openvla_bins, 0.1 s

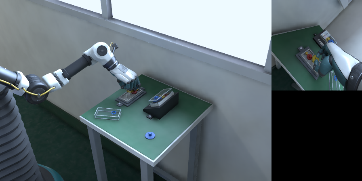R -23 1 1379, 11 81 57, 93 12 -35, 1, tips 17 35 106, 19 56 108, 7 45 62, -10 42 56, -22 42 51. Base. Camera 1649, -5 -81 -59

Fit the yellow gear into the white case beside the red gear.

128 129 129 128 128 128 0 128 128 128 128 128 128 128 128 128 128 128 128 128 128 128 128 128 128
